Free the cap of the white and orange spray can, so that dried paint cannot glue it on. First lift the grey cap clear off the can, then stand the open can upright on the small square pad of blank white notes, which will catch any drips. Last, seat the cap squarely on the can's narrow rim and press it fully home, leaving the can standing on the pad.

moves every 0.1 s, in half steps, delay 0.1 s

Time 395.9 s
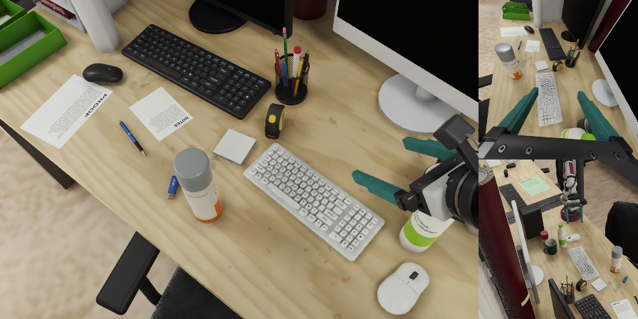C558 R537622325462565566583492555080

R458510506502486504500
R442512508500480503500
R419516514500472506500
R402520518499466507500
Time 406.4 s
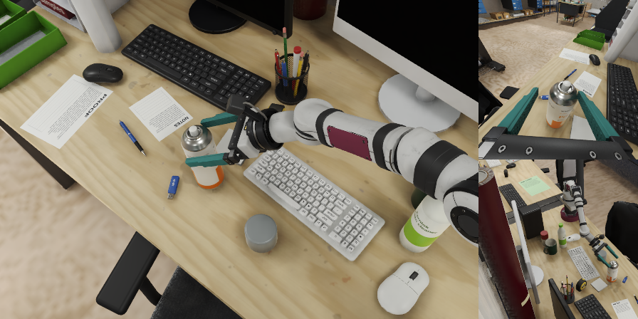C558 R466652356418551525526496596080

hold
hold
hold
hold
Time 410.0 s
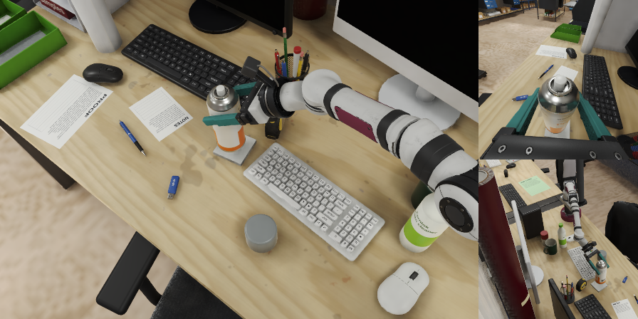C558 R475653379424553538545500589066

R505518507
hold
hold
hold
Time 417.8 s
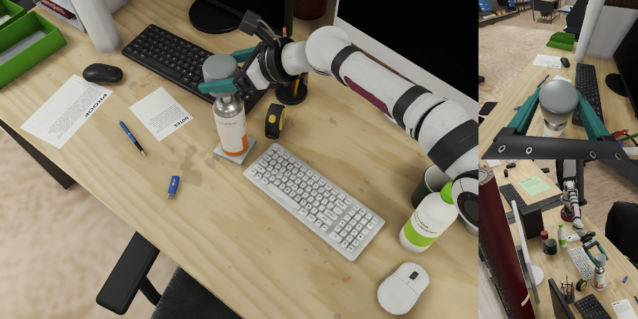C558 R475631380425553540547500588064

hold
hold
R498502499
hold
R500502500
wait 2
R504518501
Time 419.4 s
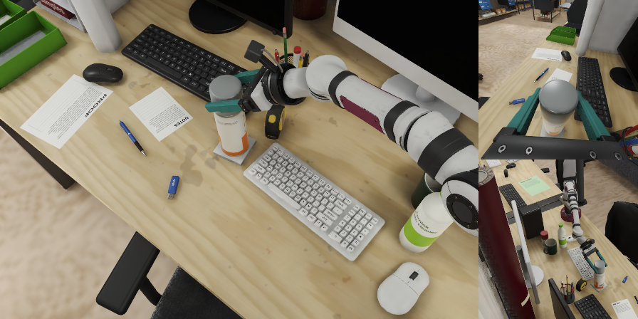C558 R476646380425553539546500589064

R500518500
R500518500
hold
hold
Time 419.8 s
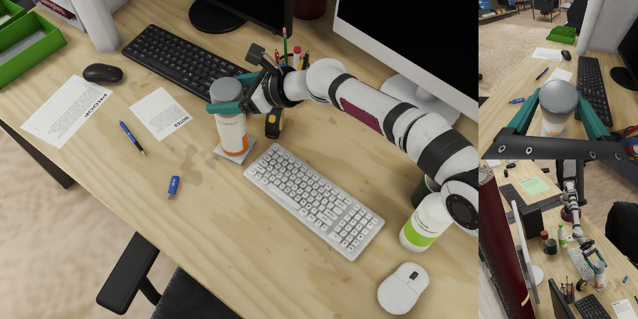C558 R476646380425553540547500589064

R500508500
R500500500
R500492500
R500484500
R500484500
hold
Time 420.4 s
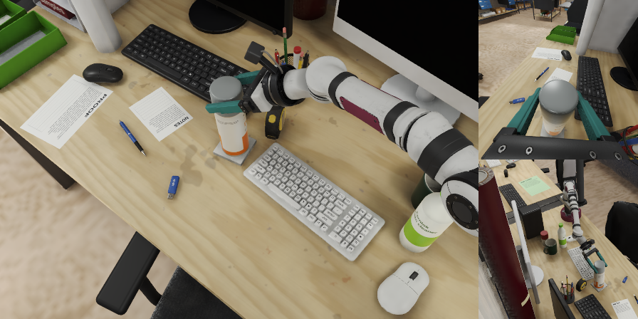C558 R476645380425553539546500589064

hold
R500506500
R500512500
R500510500
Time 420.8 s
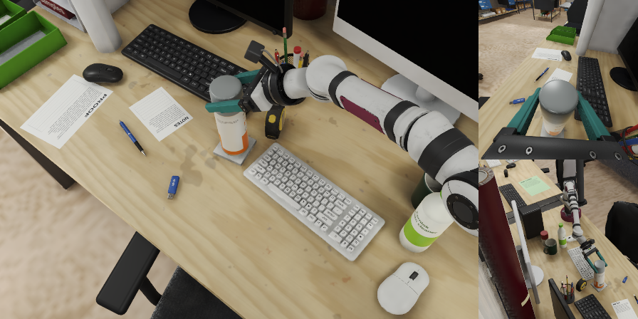C558 R476646380425553539546500589064

hold
hold
R500502500500500500516
hold
hold
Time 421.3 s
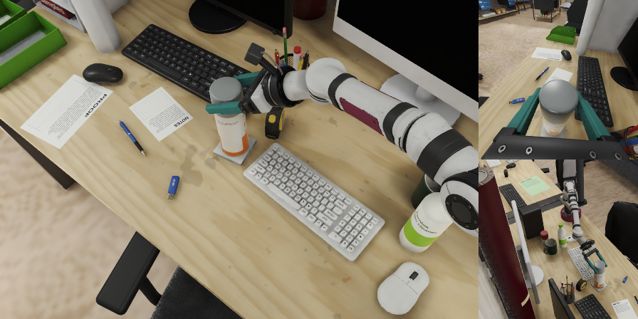C558 R476647380425553539546500589077

hold
R505492497
R515480492
R528464487
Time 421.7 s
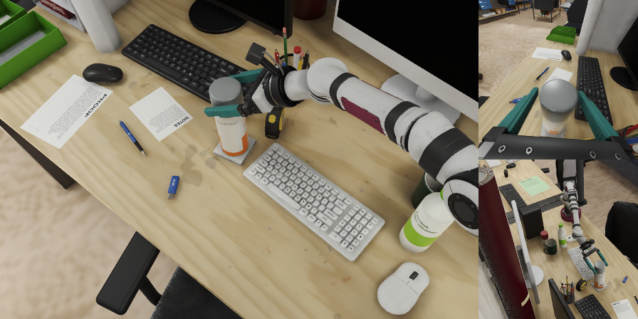C558 R478644379425553540547500589080

R540450479
R547440474
R548438476
R541448478
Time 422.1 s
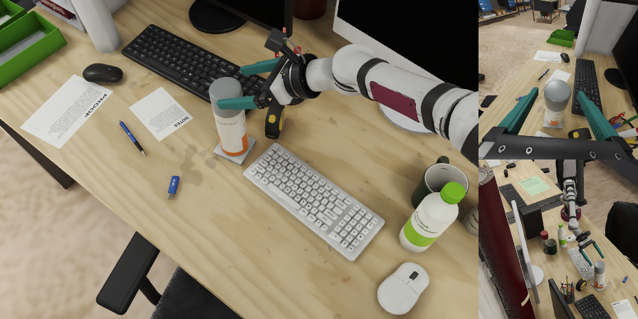C558 R487633375425552540547500588080

R530462484
R518478489
R507492495
hold
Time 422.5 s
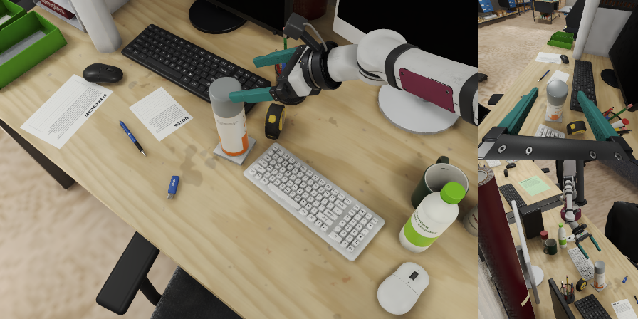C558 R491627372425553540547500588080

R500500500
hold
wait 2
R502498501
hold
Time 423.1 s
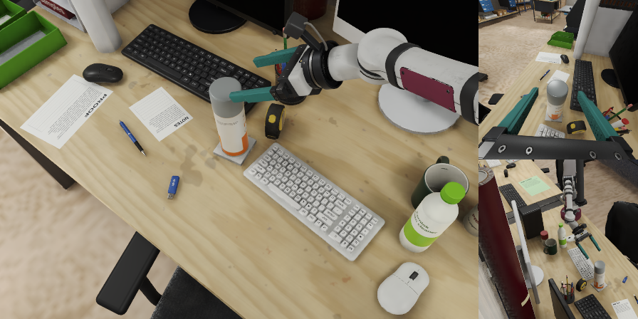C558 R491627372425553539546500589080

hold
hold
hold
hold
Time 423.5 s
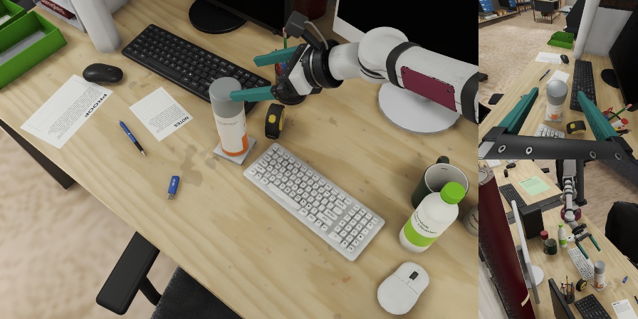C558 R491627372425553539546500589080

hold
hold
hold
hold
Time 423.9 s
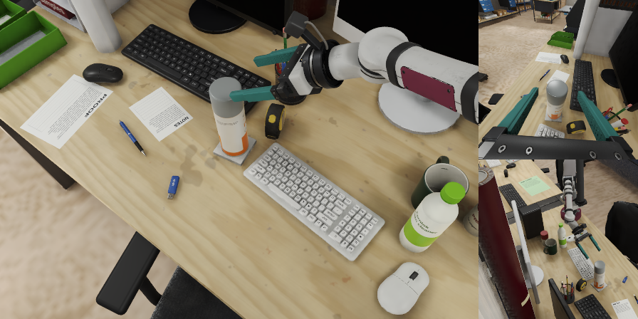C558 R491627372425553539546500589080

done
